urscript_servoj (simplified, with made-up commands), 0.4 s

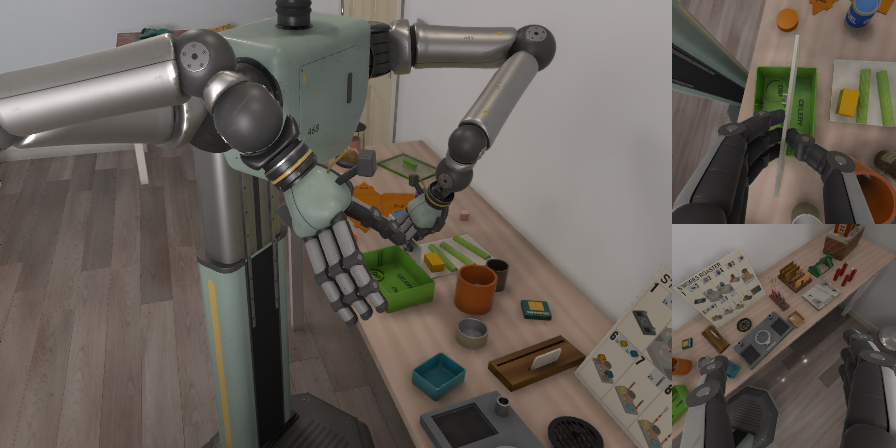R joints 52 108 -25 136 -60 11 -147, 461 -377 495, 65 20 -73, 24 -97 -5, 126, tips 0 -75 145, 23 74 147, 0 74 147, -23 74 147. L joints 96 33 -127 132 -67 8 60, 231 198 162, -43 13 -89, 53 84 -13, 0, tips 0 9 144, 23 -6 146, 0 -6 146, -23 -6 146. Torso joints 856. Base. Camera 741 -902 903, -47 72 -51, 83 55 1
right: servoj([0.9014, 1.8852, -0.4358, 2.3751, -1.0405, 0.1893, -2.5572])
right: rq_move(0)
right: set_thumb([0.000, -0.075, 0.145])
right: set_index([0.023, 0.074, 0.147])
right: set_middle([0.000, 0.074, 0.147])
right: set_ring([-0.023, 0.074, 0.147])
left: servoj([1.6771, 0.5771, -2.2120, 2.3080, -1.1658, 0.1412, 1.0407])
left: rq_move(255)
left: set_thumb([0.000, 0.009, 0.144])
left: set_index([0.023, -0.006, 0.146])
left: set_middle([0.000, -0.006, 0.146])
left: set_ring([-0.023, -0.006, 0.146])
set_torso([0.856])
set_base([0.000, 0.000, 0.0000])

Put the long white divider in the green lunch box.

right: servoj([0.9006, 1.8845, -0.4338, 2.3741, -1.0423, 0.1900, -2.5573])
left: servoj([1.5120, 0.6205, -2.2047, 2.2355, -1.1611, 0.0129, 1.0138])
left: set_thumb([0.000, -0.014, 0.130])
left: set_index([0.023, 0.007, 0.140])
left: set_middle([0.000, 0.007, 0.140])
left: set_ring([-0.023, 0.007, 0.140])
set_base([0.000, 0.000, -0.0001])
